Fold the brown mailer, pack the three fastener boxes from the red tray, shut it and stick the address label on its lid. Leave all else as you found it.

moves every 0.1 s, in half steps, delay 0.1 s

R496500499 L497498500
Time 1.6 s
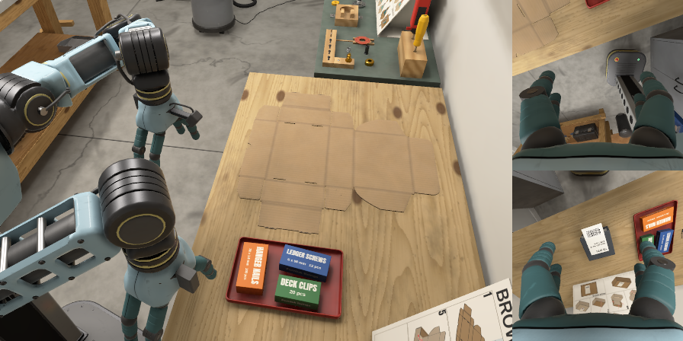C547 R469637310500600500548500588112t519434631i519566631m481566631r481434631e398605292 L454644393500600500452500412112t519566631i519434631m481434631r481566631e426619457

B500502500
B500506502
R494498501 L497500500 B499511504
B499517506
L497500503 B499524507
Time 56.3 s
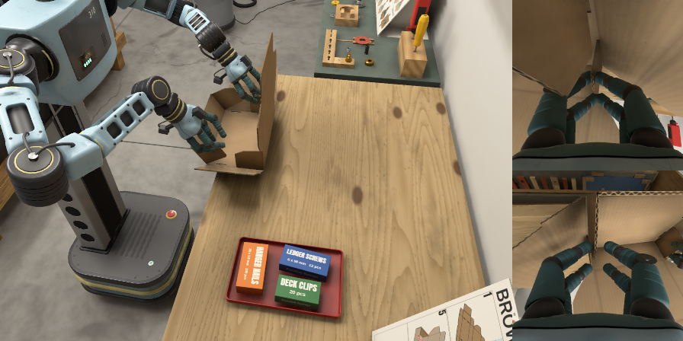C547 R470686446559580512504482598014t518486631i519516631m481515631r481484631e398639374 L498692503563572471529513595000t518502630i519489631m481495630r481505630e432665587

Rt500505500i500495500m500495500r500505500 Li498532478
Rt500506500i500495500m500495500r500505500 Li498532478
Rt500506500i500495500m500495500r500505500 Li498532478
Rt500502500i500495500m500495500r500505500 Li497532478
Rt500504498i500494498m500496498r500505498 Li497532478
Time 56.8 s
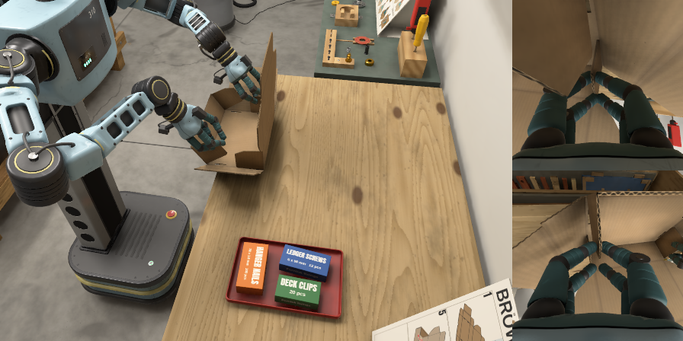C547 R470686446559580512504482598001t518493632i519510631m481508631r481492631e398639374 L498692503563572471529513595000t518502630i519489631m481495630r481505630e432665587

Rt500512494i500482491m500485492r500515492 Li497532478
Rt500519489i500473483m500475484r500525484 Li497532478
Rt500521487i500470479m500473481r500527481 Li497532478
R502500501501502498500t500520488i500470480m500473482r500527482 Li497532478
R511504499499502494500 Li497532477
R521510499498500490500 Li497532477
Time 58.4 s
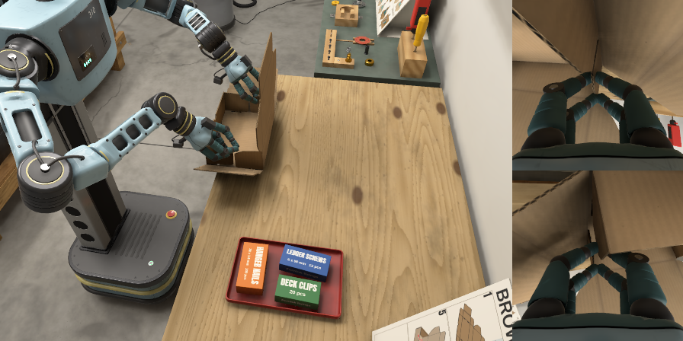C547 R478693444570570510502484599000t518496630i519508631m481505630r481495630e398647375 L498692503563572471529513595000t518502630i519490630m481495630r481505630e432665587

Li497532477
Li497532477
R501508498501500506500t500517491i500469479 Li497532477
R503510500503500518500 Lt502486493i496532477
R506510499506500528500 Li496532477
R506512499505500535500 Li496532477
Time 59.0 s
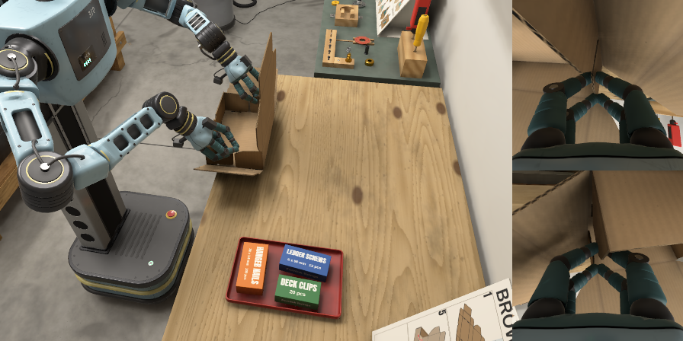C547 R478693444567573511503483598000t518496630i519508631m481505630r481495630e398646376 L498692503563572471529513595000t518502630i519490630m481495630r481505630e432665587

R507512498507500536500 Li496532477
R506514499507500539500 Li496532477
R506514499506500533500 Li496532477
Li496532477
Li496532477
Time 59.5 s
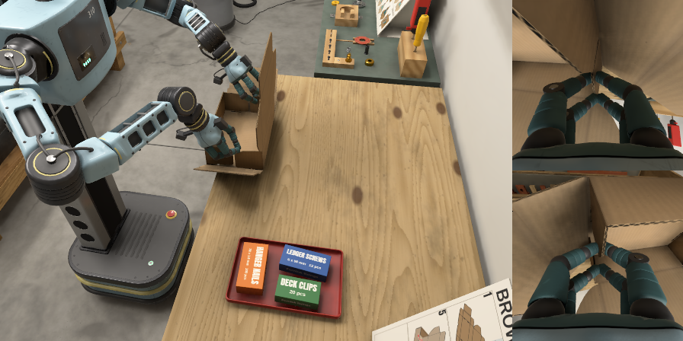C547 R479694444548586514507480598000t518496630i519508631m481507631r481498628e403644378 L498692503563572471529513595000t519502630i519490630m481495630r481505630e432665587

Ri500468478r500522485 Li496533477
Li496533477
Li496532477
L502500501500500500500i496533477
Li496533477
Li496533477
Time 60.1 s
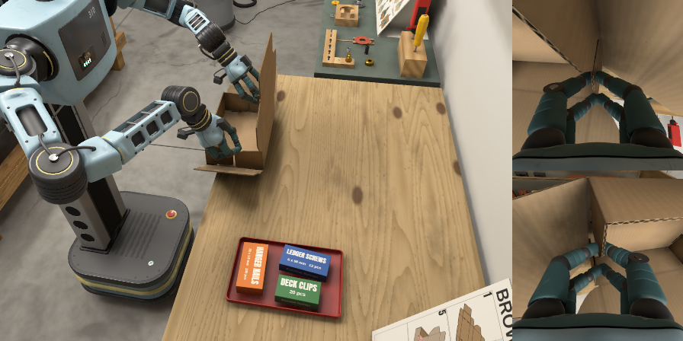C547 R479694444546588515507480598000t518496630i519508631m481508631r481500626e404644378 L498692503563572471529513595000t519503630i519490630m481495630r481505630e432665587

L500502500i496533476
Rt501516492i499468478m500470480r500520488 L500500500i496533476
Li496533476
Rm500471480r500519488 Lm500526482
Ri500468477r500519487 Lm500525482r500474481
Rr500518487 Lt500486493i500531478m500523483r500476483
Rt501517491i500466475m500469478r500520486 Lt500493497i500516491m500510493r500490493
Rr500521486 Lt500501500i500499500m500497500r500504500
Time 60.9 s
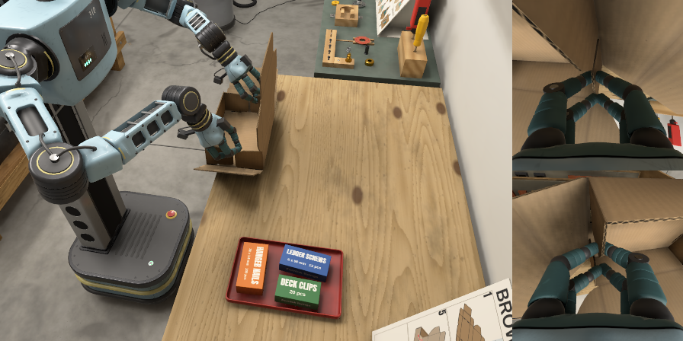C547 R479694444546588515507480598000t518496630i519508631m481508631r481500626e404644378 L498692503563572471529513595000t519503631i519490630m481495629r481505630e432665587

Rm500468477r500521485 Lt500503500i500497500m500494501r500506501
Ri500466474 Lt500504500i500496500m500492501r500508501
Lt500511500i500492500m500491501r500509501
Rr500522486 Lt500511500i500493500
Lt500507500i500498500
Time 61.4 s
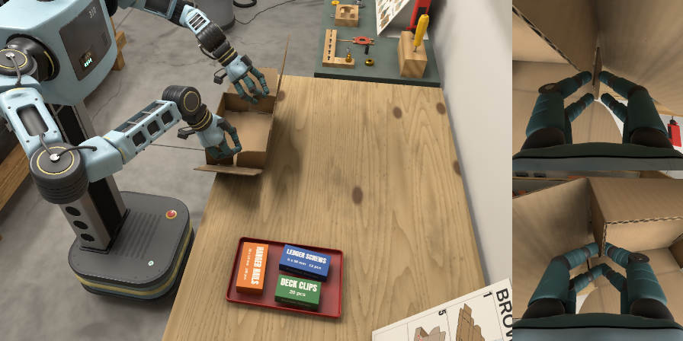C547 R479694444546588515507480598000t518496630i519508631m481508631r481500626e404644378 L499692503563572471529513595012t519511631i519483631m481486630r481514631e432665587

Lt500504500i500502500m500497500r500503500
Ri499465474m500467477 L495480506501500506500t500504500i500499500m500495500r500505500
Ri499465474 L490448512500502513500i500499500r500504500
Ri499465474 L487430525497504523500m500498500
Ri499465474 L484432536493508533500
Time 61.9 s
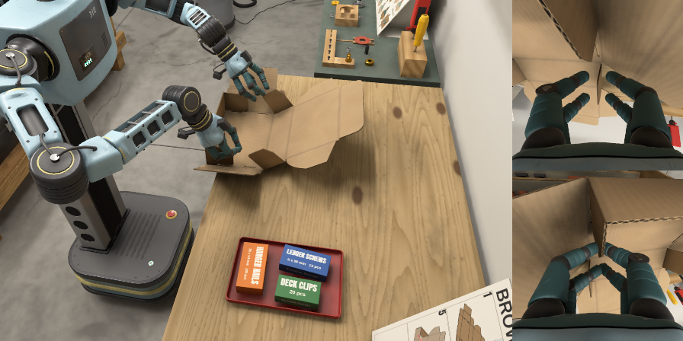C547 R479694444545588515508480598000t518496630i519508631m481508631r481500626e404644378 L498688504560574470529515595022t519519631i519481631m481480630r481520631e433664588

Ri499465474 L485442544491510542500
Ri499465474 L486448548488512547500r500499500
Ri499465474 L490450551486512548500
Ri499465474 L490452554486512548500
Ri499465474 L492458563484512549500
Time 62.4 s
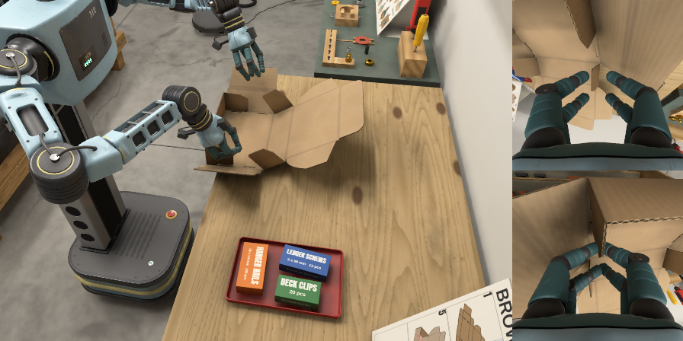C547 R479694444545588515507480598000t518496630i519508631m481508631r481500626e404644378 L494677513534586461529530591022t519519631i519481631m481480630r481520631e434656593

Ri499465474 L496466577480512546500
Ri498465473 L504480599474510541500
Ri498465473 L514496619468510533500
Ri498465473 L522514634463508527500
Ri498465473 L525526640461508522500
